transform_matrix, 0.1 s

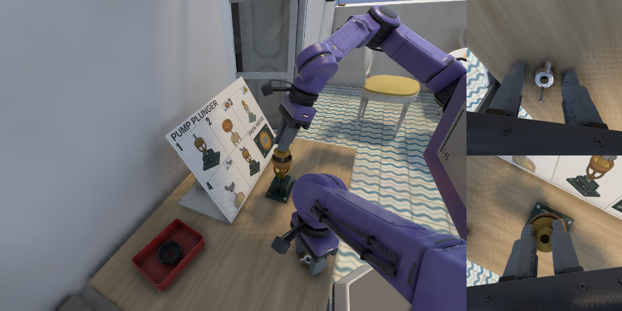R 513 -13 180, 31 16 -94, 47 -88 0, 21. L 409 203 18, -1 0 -100, 64 -77 -1, 45. Base. Camera 433 511 547, 32 -73 -60, -94 -32 -10
right matrix: 0.829 0.466 0.309 0.513 0.436 -0.885 0.162 -0.013 0.349 0.000 -0.937 0.180; gripper: 0.021
left matrix: 0.772 0.636 -0.005 0.409 0.636 -0.772 0.004 0.203 -0.002 -0.006 -1.000 0.018; gripper: 0.045
base: 0.000 0.000 0.000

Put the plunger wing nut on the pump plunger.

right matrix: 0.829 0.466 0.309 0.512 0.437 -0.885 0.164 -0.013 0.350 -0.001 -0.937 0.164; gripper: 0.000
left matrix: 0.772 0.636 0.002 0.409 0.636 -0.772 0.000 0.203 0.002 0.001 -1.000 0.015; gripper: 0.005
